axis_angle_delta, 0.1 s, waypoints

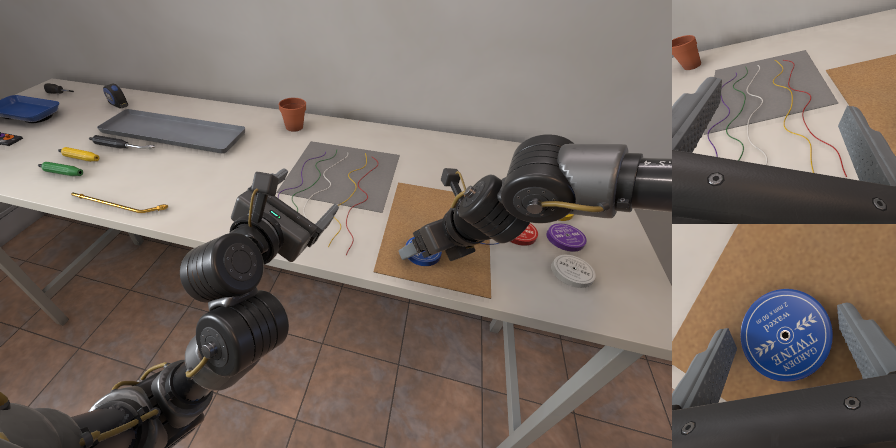R 624 -8 20, 38 36 -85, 68 -74 -1, 80. L 551 199 155, 97 -14 -17, -20 -91 -37, 92. Camera 130 24 515, 70 21 -69, 28 -96 0

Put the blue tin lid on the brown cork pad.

right position: 0.1 0.0 0.0; gripper: 9.2
left position: 0.0 0.0 0.0; rotation: -0.45 -0.89 0.08 0.3
